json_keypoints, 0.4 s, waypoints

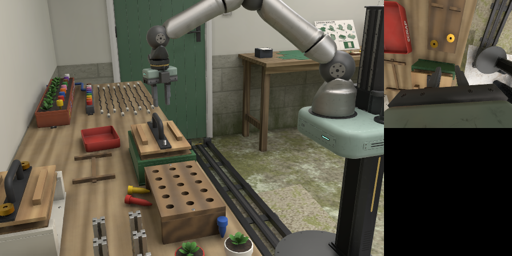R 635 -145 149, 0 0 -100, -97 -24 0, 34. Camera 849 1090 486, -24 -91 -33, -96 26 -3
{"arm": {"points": [634.7, -144.2, 268.8, 661.2, -138.3, 148.8, 608.6, -151.3, 148.8]}}

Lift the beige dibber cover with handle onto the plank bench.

{"arm": {"points": [631.9, -38.2, 302.0, 658.9, -36.1, 182.0, 604.9, -40.3, 182.0]}}
